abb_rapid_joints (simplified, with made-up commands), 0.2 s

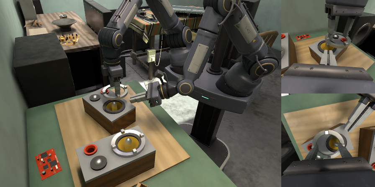R joints -4 35 -2 88 -22 60 38, 516 -214 166, 0 1 -100, 40 92 0, 67. L joints -48 59 -29 115 150 53 17, 494 -125 140, 57 -73 -38, -79 -62 0, 5. Torso joints 524. Camera 941 329 632, -60 -55 -59, -68 73 1
T_ROB_R: MoveAbsJ [-4.2,34.9,-1.5,88.3,-22.0,59.9,37.9], v10, fine, tool0;
T_ROB_R: g_MoveTo 67.1;
T_ROB_L: MoveAbsJ [-47.7,59.2,-28.5,115.0,150.0,53.0,16.9], v10, fine, tool0;
T_ROB_L: g_MoveTo 5.4;
Set_torso [524.4];

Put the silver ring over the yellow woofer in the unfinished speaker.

T_ROB_R: MoveAbsJ [-3.2,37.6,2.0,84.2,-23.8,62.2,31.2], v150, fine, tool0;
T_ROB_R: g_MoveTo 70.3;
T_ROB_L: MoveAbsJ [-47.6,59.4,-28.5,115.0,150.1,53.1,16.8], v10, fine, tool0;
T_ROB_L: g_MoveTo 7.7;
Set_torso [525.3];
